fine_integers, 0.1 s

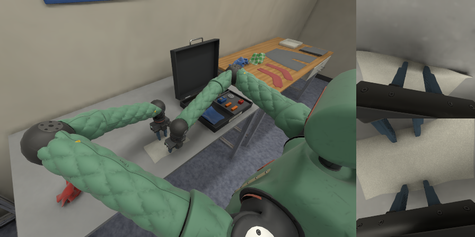R 562 65 17, 17 0 -98, 1 -100 0, 36. L 673 62 18, -18 0 -98, 0 -100 0, 36. Base. Camera 144 409 772, 54 -48 -69, -64 -77 4
56152,6504,1717,-31292,-97,-2735,3590,67265,6179,1765,31291,-21,-2776,3582,0,0,0

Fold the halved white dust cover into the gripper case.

56125,6480,1496,-31276,-96,-2732,3590,67234,6168,1535,31289,-21,-2747,3582,1,6,0
